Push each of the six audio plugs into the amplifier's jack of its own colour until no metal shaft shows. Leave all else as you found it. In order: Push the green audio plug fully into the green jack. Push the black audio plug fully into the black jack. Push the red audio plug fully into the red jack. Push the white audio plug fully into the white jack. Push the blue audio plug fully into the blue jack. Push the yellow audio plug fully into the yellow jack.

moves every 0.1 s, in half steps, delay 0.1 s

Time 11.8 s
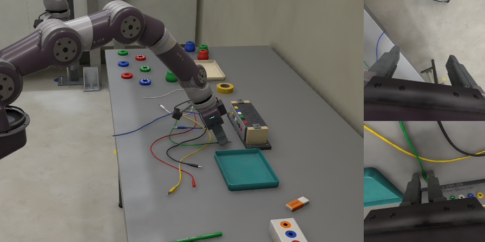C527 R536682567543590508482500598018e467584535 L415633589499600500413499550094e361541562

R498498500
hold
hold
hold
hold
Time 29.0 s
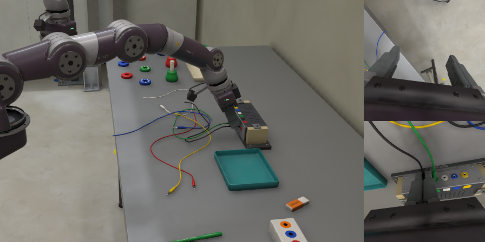C527 R545673578538592507482500598006e468596538 L416633589499600500413499550094e361541562

R496496499500500500504
hold
hold
R496492499
R491480496500500498500
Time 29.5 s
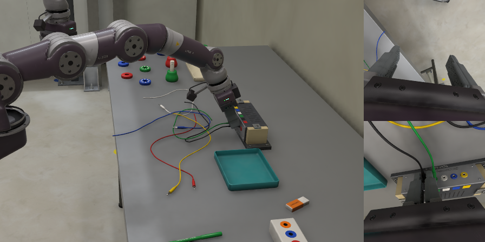C527 R545673578538592507482500598010e468596538 L415633589499600500413499550094e361541562

R481462484502508500500
R466446460503522505500
R457452435504540511500
R453476416505558515500
R455496408505570515525
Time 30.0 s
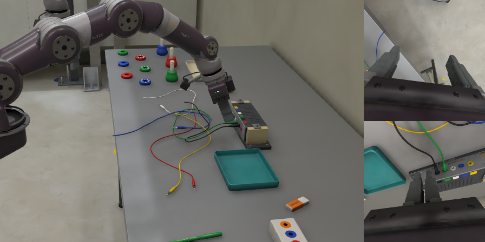C527 R537663565534594500510497599010e465576534 L415633589499600500413499550094e361541562

R457506409503574515500
R458506413499576512500
R457504415496580507500
R455504414495580505500
R456502412493578503500
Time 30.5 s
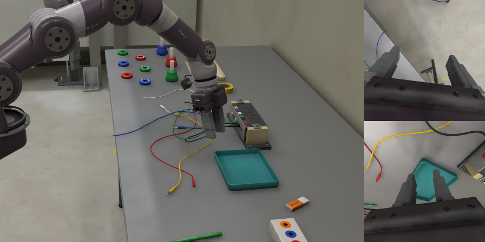C527 R526665542519596481573499569035e464569527 L415633589499600500413499550094e361542562

R454504410490576500500
R451508407486576497500
R454520412487568495500
R460544422489554495500
R470556440491536496500
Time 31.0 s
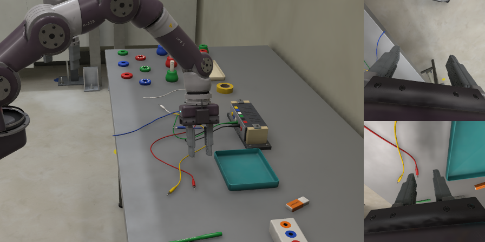C527 R515670519504593465599500513035e466568521 L415633589499600500413499550094e361542562

R481550465
R490532488498504500500
hold
hold
hold
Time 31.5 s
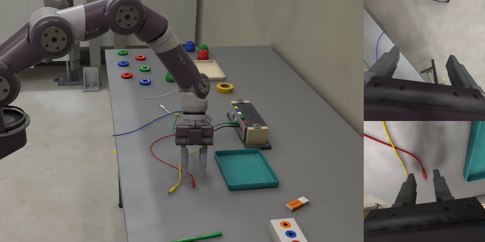C527 R513678515502592462600500505035e468573521 L415633589499600500413499550094e361542562

R498498498
hold
R498498500500500498483
R497498495
R496500491500500500500
R496502489
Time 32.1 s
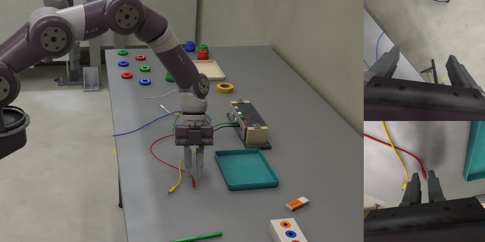C527 R513678514503593462600499505018e468573520 L415633589499600500413499550094e361542562

R496504491
R497506495
R497508497
R498508500
R498508500
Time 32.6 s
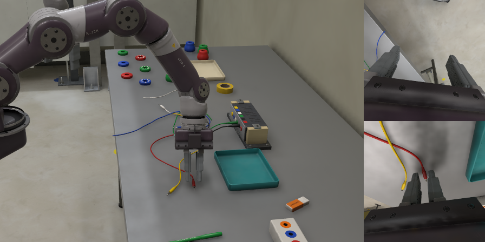C527 R513681513502593462600500505018e469574520 L415633589499600500413499550094e361542562

R498510500
R498510500
R498498500
hold
R498498500
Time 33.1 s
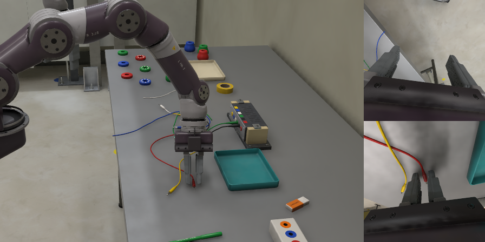C527 R513682513502592462600500505018e469575520 L415633589499600500413499550094e361542563

hold
hold
hold
R498500500
R498502500500500500482
hold
